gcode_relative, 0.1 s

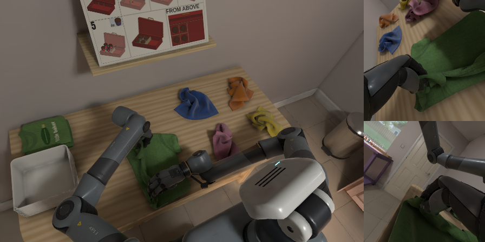R 352 95 818, -2 64 -77, 1 77 64, 1, tips 17 41 122, 24 58 125, 6 60 125, -13 52 121. L 571 74 825, -2 30 -95, -9 95 30, 0, tips 17 -47 120, 25 -60 125, 6 -59 124, -13 -53 121. Base. Camera 63 228 1757, 48 -33 -81, -45 -89 10

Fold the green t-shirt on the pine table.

T1 G91 G1 X0.0 Y-1.4 Z-1.3 A0.7 B-0.1 C0.0 S0.0
